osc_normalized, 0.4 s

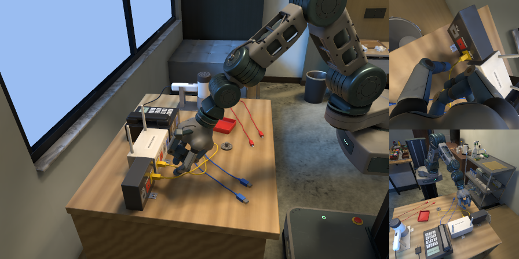R 671 260 88, 49 13 -86, 27 -96 0, 27, tips 0 -24 158, -16 0 127, 0 22 158, 23 0 96. Camera 493 912 638, 16 -83 -54, -99 -17 -3

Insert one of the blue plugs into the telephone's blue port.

[-0.121, -0.039, -0.004, -0.007, 0.007, 0.448, 0.65, 0.000, 0.000, 0.000, 0.000, 0.000, 0.000, 0.000, 0.000, 0.000, 0.000, 0.000, 0.000]
